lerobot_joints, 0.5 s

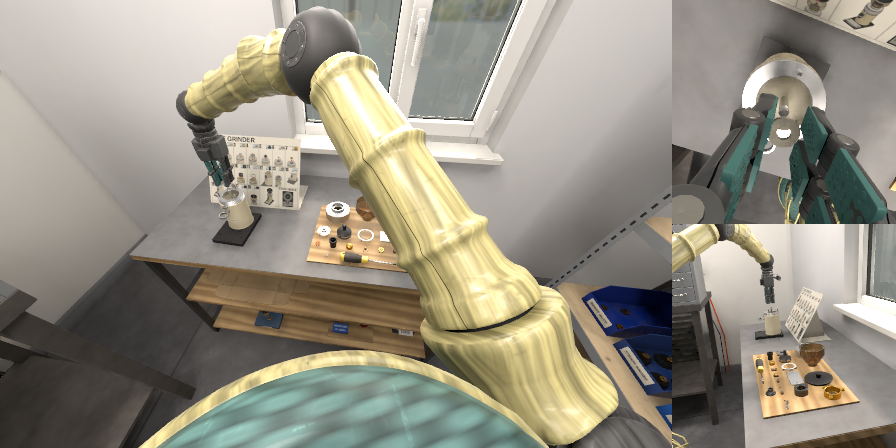R joints 122 -11 37 59 -28 -68 60, 877 185 229, 1 1 -100, -34 -94 -1, 23. Torso joints 614. Camera 129 -21 665, 69 -18 -70, -26 -97 0
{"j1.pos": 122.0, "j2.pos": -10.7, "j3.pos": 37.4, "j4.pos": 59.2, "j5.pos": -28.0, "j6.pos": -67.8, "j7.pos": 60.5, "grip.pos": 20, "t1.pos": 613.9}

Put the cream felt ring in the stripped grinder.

{"j1.pos": 120.9, "j2.pos": -11.2, "j3.pos": 37.0, "j4.pos": 58.0, "j5.pos": -28.2, "j6.pos": -68.2, "j7.pos": 59.7, "grip.pos": 17, "t1.pos": 613.9}
